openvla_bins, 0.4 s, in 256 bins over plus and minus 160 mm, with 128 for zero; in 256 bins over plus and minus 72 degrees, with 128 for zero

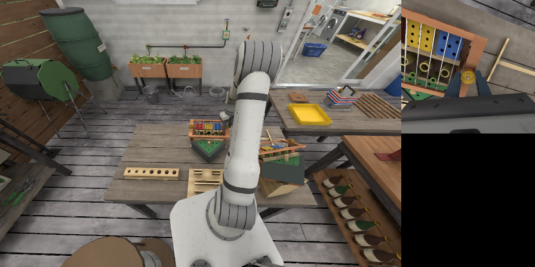R 173 -46 875, 1 64 77, 93 -29 23, 29. Base. Head -17 50. Camera 789, 0 -65 -76

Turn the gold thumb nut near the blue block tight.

128 128 128 128 180 191 57 128 128 128 128 128
